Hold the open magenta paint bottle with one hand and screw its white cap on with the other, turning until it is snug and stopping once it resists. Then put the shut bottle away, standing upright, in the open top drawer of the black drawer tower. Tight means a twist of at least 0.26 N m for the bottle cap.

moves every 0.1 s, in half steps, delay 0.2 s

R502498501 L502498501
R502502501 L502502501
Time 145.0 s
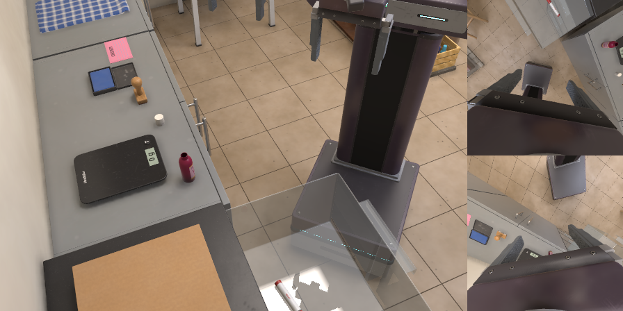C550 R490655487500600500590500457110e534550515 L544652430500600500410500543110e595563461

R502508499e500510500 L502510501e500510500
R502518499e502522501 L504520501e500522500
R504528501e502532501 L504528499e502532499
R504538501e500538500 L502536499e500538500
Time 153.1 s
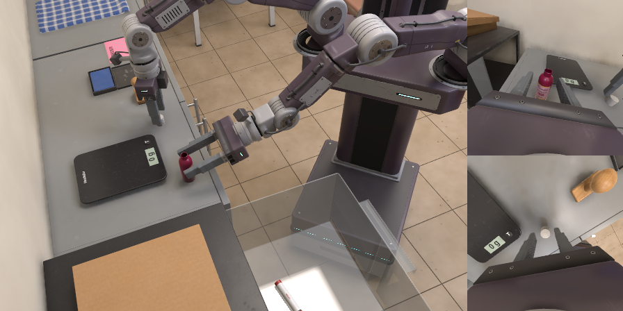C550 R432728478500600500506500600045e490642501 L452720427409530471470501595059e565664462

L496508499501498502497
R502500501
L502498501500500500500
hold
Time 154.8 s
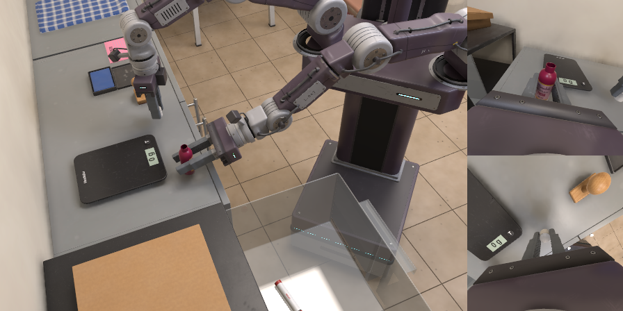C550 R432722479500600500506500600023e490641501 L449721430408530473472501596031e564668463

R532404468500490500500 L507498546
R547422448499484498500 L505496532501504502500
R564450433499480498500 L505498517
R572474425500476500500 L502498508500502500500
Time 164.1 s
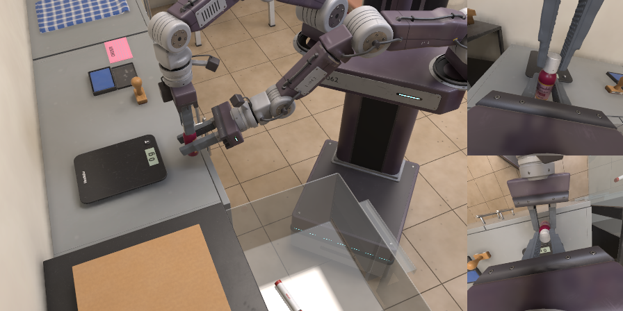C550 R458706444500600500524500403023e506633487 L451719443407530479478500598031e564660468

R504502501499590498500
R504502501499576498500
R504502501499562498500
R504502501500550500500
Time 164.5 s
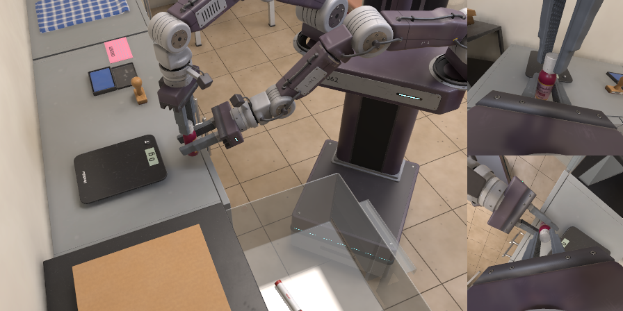C550 R458706444500600500453500412023e506633487 L451719443407530479478500598031e564660468

R504502501500542500500
R504502501499536498500
R504502501499532498500
R504502501498532501500
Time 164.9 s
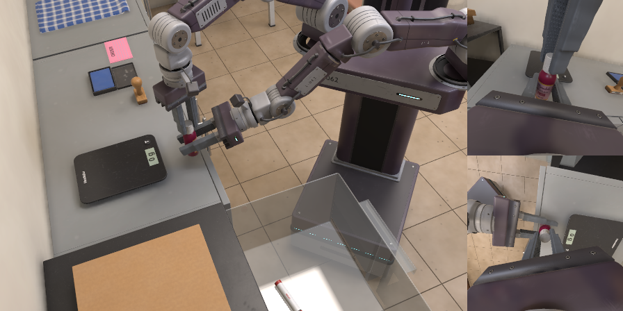C550 R458706444500600500423500436023e506633487 L451719443407530479478500598031e564660468

R504502501498528501500
R504502501499520498500
R504502501499516498500
R502498501500500500500 L502498501500500500500
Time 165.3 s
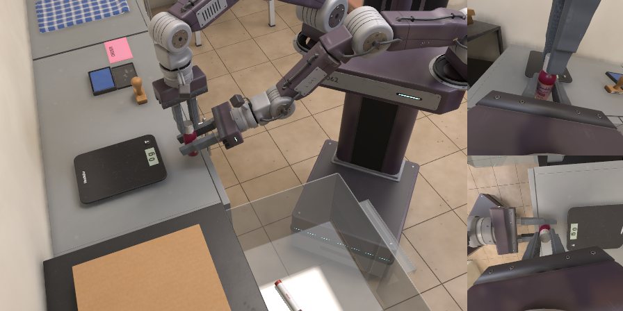C550 R458706444499600500412499453023e506633487 L451719443407530479479500598031e564661468

hold
R502498501500496500500
hold
hold
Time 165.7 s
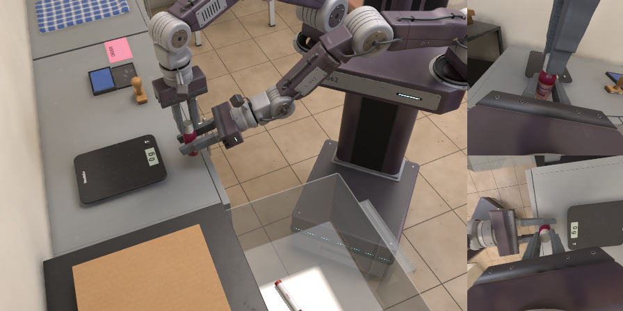C550 R458706444500600500410500456023e506633487 L451719443407530479478500598031e564660468

R502498501500498500513
R504498501500500500500
R504498501498506499500
R502498499493512498500
R502498501489518497500
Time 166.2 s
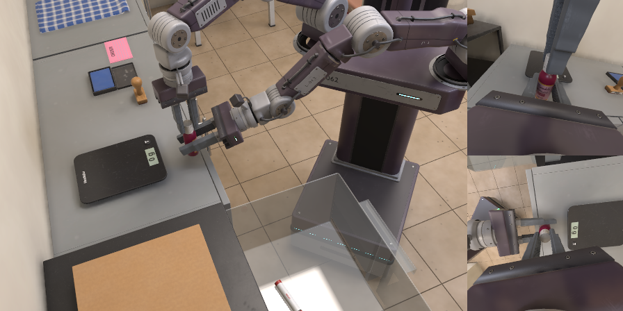C550 R458706444500600500410500456031e506633487 L451719443407530479478500598031e564660468

R504498501486522496500
R504496499484528494500
R502496499484532494500
R502496499482532495500
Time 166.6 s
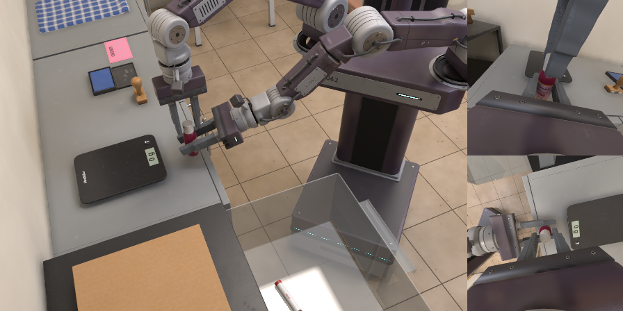C550 R458706444502600493406499467036e506631490 L451720443407530480479500598031e564660468

R502498499480532497500
R502496499481532499500
R502496499481532499500
R502496499482532501500
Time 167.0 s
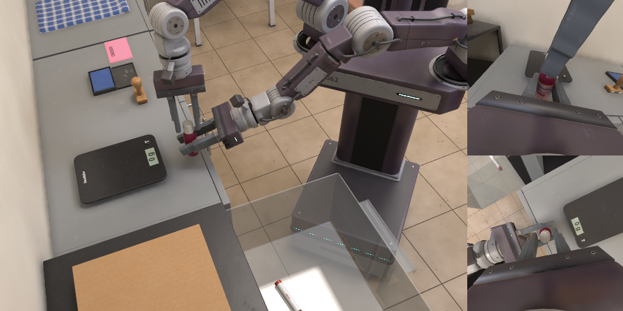C550 R458706444502598479401500490036e507626495 L451720443407530480479500598031e564661468

R502496499482532501500
R502496499482532503500
R502498499482530503500
R502498499483530505500
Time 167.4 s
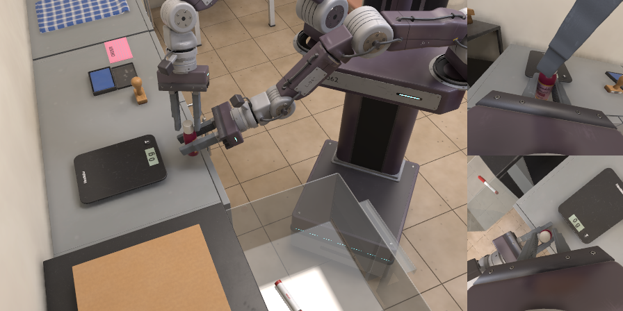C550 R458706444495594467401500513036e511621500 L451720443407530480479500598031e564661468

R502496499485530505500
R502496501487524504500
R502496501489520505500
R501498502491516505500
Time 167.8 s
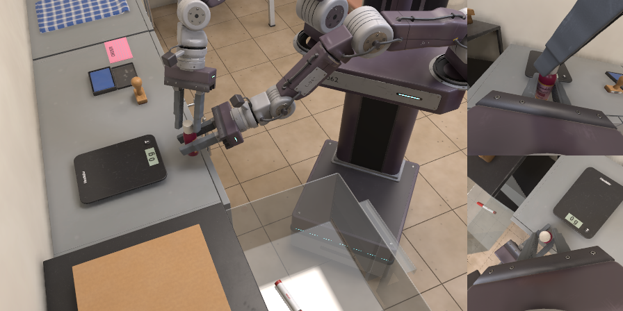C550 R457706443484589458406500535036e517617504 L451720443407530480479500598031e564661468

R502498499495512504500
R502496499497506503500
R502496499498502501500
R502498501
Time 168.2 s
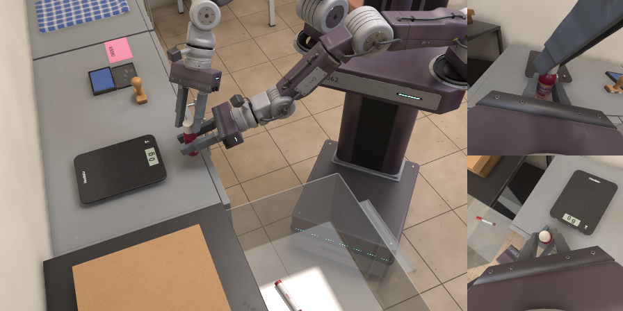C550 R457706443476586454412500547036e520615505 L451719443407530480479500598031e564661468

R502498501500500500478
hold
hold
hold
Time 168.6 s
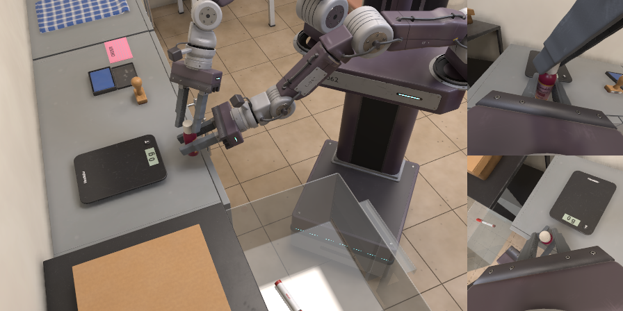C550 R457706443475585454412500548036e520615505 L451720443407530480479500598031e564661468

R502498501
hold
hold
L502496499500500500529
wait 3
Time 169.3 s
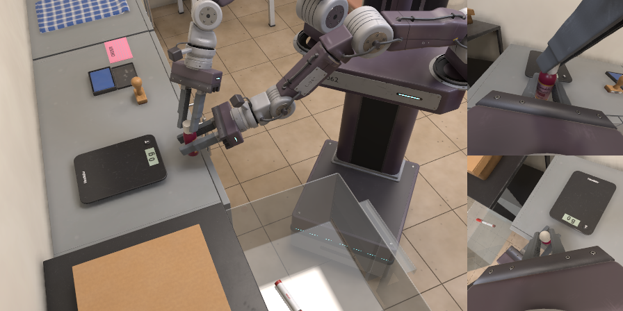C550 R457706443475585454412500548023e520615505 L451719443407530480479500598039e564661468

R502486501 L512494505
R502468501 L527486507
R510446493500498500500 L547478511
R523426481500494500500 L571474514501500498500
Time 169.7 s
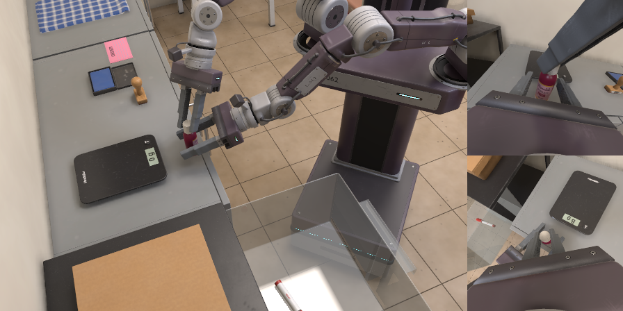C550 R457705443475585454412500548023e520614506 L451719443407530480479500598060e564660468

R543426462500490500500 L591480513503498491500
R562442442500484500500 L605492511503496482500
R576464425498478501500 L611508507505496475500
R582480419498476501500 L610518505507496473500
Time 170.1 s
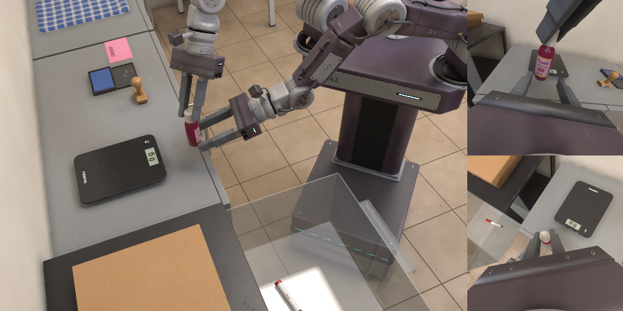C550 R462692439477585453410500544023e525612507 L465715445408533479478500598060e570645469

R584490419498476501500 L612526504508496471500
R586496418499476498500 L612530504509494468500
R586496418499474498500 L612530504509494468500
R586498418498474499500 L614530504509494468500
